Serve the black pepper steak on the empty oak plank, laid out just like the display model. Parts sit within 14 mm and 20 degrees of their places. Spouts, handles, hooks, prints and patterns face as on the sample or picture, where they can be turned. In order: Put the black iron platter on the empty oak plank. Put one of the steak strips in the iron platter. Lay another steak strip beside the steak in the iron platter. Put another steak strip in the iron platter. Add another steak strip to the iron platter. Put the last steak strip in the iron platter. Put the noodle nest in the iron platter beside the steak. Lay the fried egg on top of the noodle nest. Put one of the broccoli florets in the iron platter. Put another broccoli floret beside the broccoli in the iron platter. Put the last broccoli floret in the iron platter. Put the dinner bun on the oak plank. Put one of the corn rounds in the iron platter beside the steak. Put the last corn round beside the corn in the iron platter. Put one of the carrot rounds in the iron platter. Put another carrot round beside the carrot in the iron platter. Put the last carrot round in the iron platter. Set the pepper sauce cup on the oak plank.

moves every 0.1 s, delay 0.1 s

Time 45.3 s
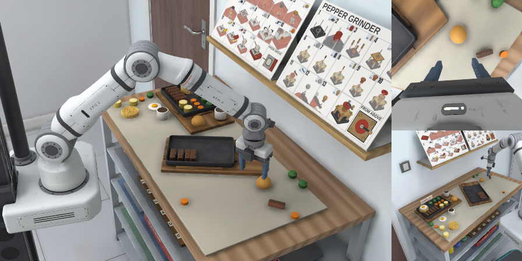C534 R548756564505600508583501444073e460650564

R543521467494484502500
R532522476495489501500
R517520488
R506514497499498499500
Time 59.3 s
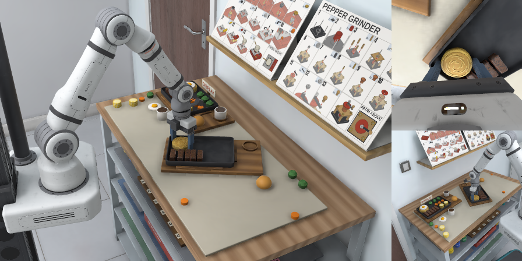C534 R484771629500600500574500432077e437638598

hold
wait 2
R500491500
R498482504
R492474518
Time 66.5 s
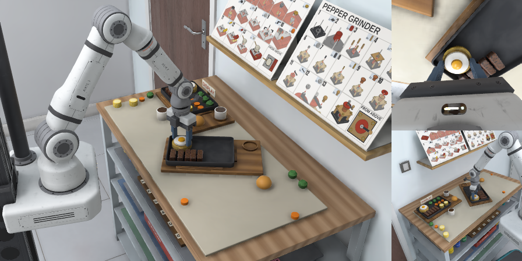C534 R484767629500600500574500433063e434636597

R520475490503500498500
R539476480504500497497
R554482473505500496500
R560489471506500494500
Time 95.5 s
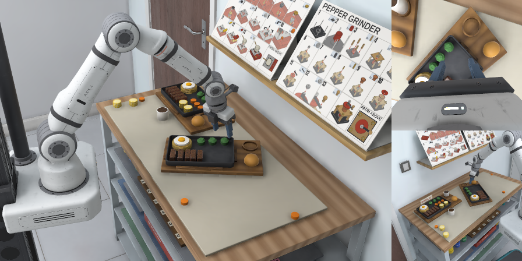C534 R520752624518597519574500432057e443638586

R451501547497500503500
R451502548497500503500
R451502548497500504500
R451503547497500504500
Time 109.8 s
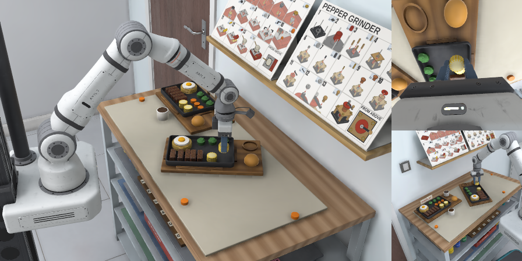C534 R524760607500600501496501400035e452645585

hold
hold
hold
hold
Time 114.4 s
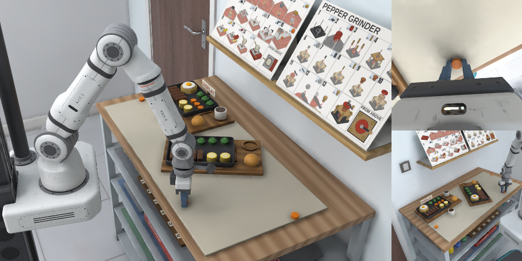C534 R488777555500600500496500400025e443636560

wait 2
R500492500500500500496
R501483503
R504473516
R509469531
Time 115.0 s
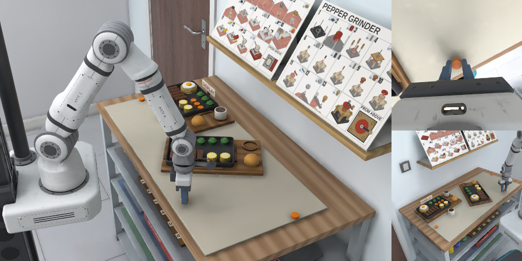C534 R488773556500600500496500400025e441635560

R514471545
R518478554
R519484559
R519488561
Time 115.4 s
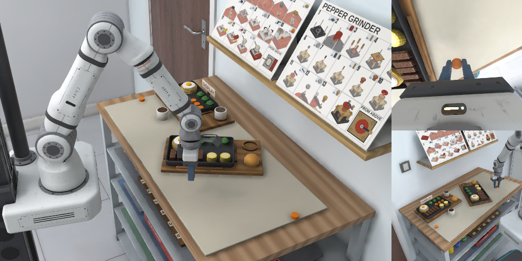C534 R494762575500600499496499400025e435631569

R519490561
R519492561
R519495562
R519498560
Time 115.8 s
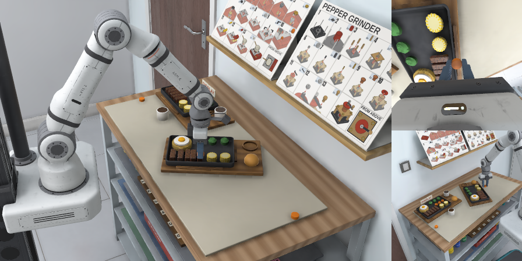C534 R503758600500600499496499400025e438634580

R517505553
R514511543
R508515525
R503515509
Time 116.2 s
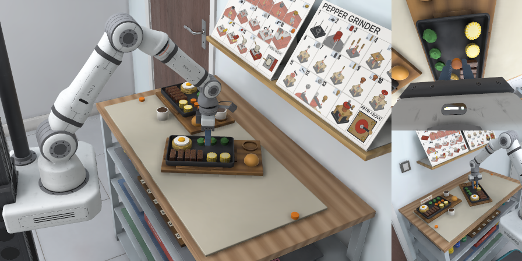C534 R509761620500600499496499400025e444640590

R500510500
hold
R500500500
hold
R500500500
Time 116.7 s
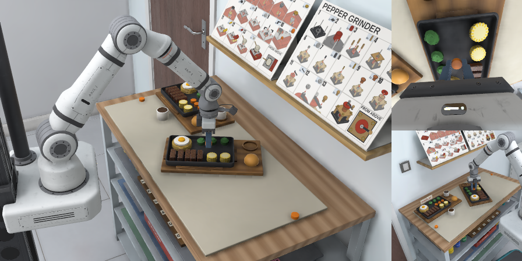C534 R510764621500600500496500400025e446642592

R500504500
R499509500
R499514500
R500516500
R500513500
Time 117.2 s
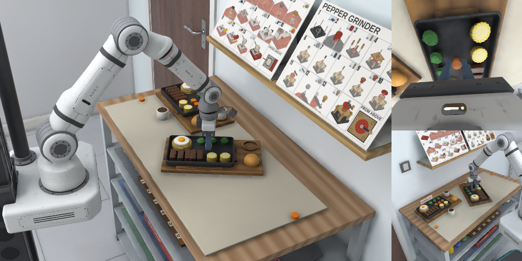C534 R509768621500600500496500400025e448644593

R500509500500500500510
R500504500500500500504
hold
hold
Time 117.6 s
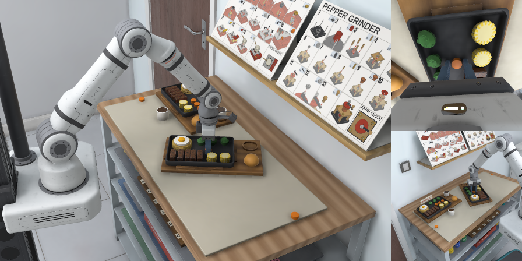C534 R509772621500600500496500400035e450646594

hold
hold
R499490500
R497480502
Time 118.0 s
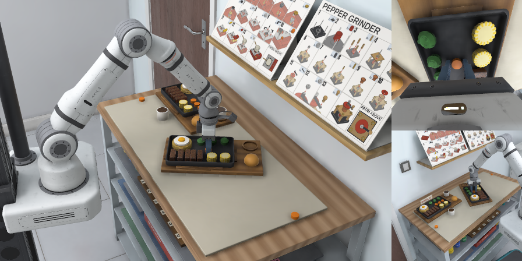C534 R509772621500600500496500400029e450646594

R488470515
R478469532
R467475547
R461485555500500501504
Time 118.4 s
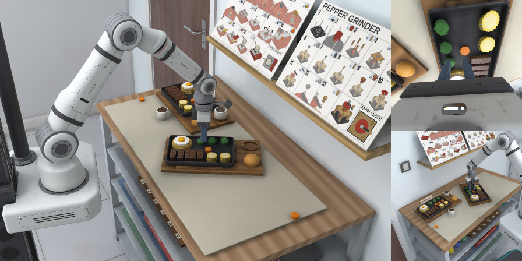C534 R504760629501600500496500400029e443641595

R458493558
R458497559500500500507
R457499560
R457500560
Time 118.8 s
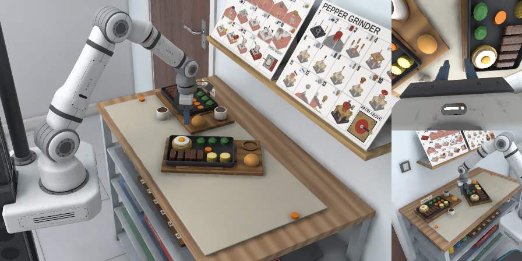C534 R487757653501600499496499400036e434639604

R458501559501500501500
R459502559501500501505
R458502559
R457503560
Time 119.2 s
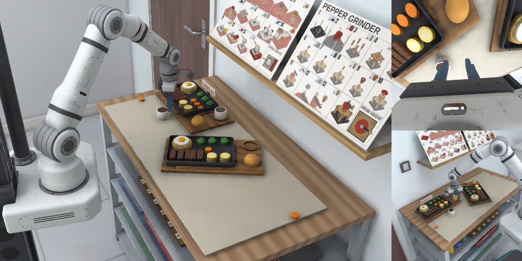C534 R470758678500600499496499400041e427642616

R458504560
R458505559501500500503
R458506559
R459507558
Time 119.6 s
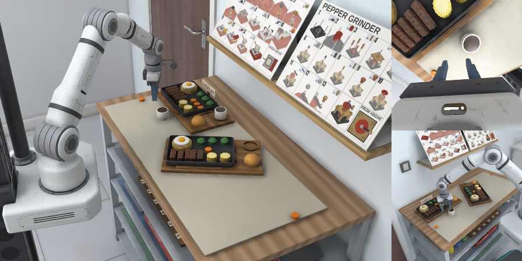C534 R453760703501600500495500400044e420649630

R462511554500500501500
R468515546
R480518529
R491517512
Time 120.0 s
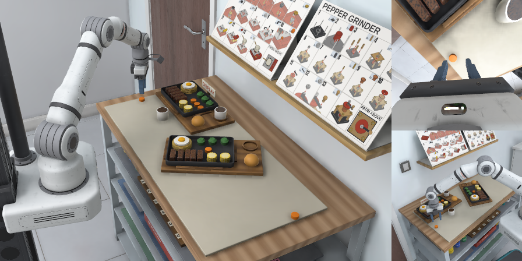C534 R438765724500600499495499400044e413661644

R499511502
hold
hold
hold
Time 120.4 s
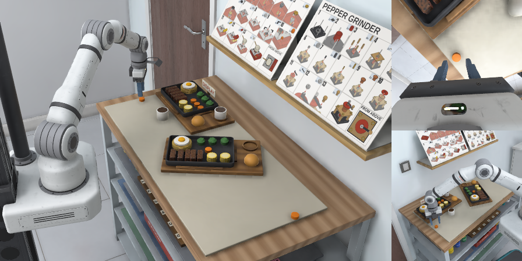C534 R437769725500600499495499400044e413665647

hold
hold
R501507500
R502515501
R501521501
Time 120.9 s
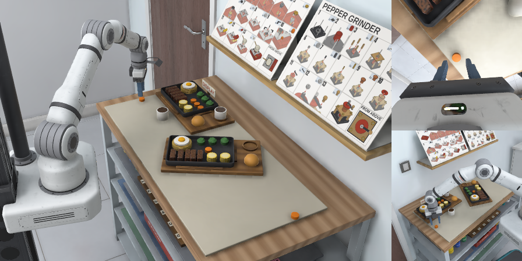C534 R438769725500600500495500400044e413666647

R500520500500500500479
R500513499
R500505500
R500501500
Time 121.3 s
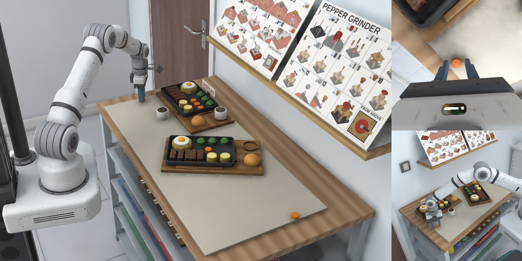C534 R438777725500600500495500400035e414669649

hold
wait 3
R500492499500500500496
R503483496
R514475483
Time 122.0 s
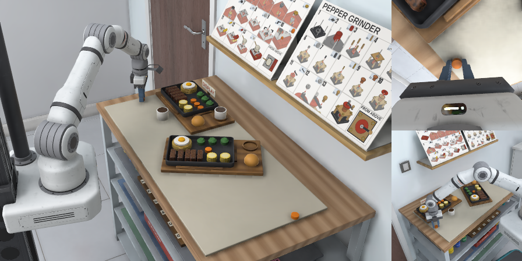C534 R438776725500600500495500400025e414669649

R525474468
R535478456
R539483450
R541488448
